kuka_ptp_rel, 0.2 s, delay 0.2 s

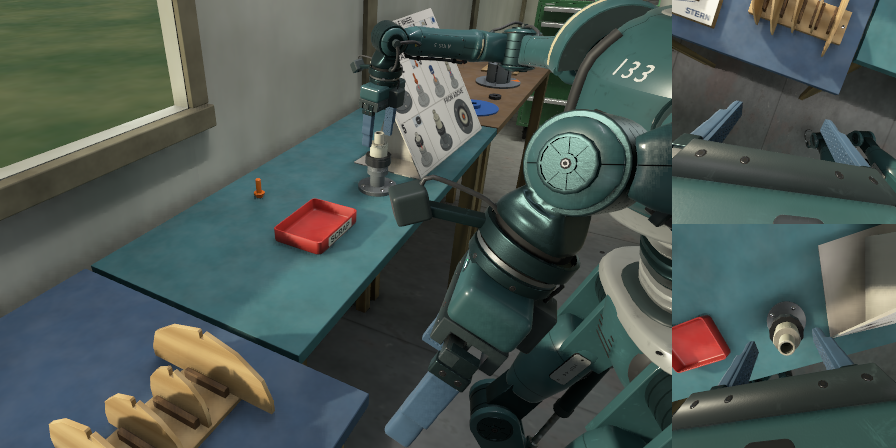R joints 47 76 -42 106 -102 95 53, 419 -426 132, 8 -4 -100, -47 -88 0, 76. L joints 27 118 -24 141 -87 57 28, 334 353 221, 41 2 -91, -24 -96 -12, 110. Torso joints 428. Base. Camera 363 655 538, 12 -85 -51, -99 -14 -1

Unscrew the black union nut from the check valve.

R: PTP_REL {A1 -1.39, A2 -0.28, A3 -0.74, A4 -0.40, A5 -0.75, A6 -1.87, A7 0.07}
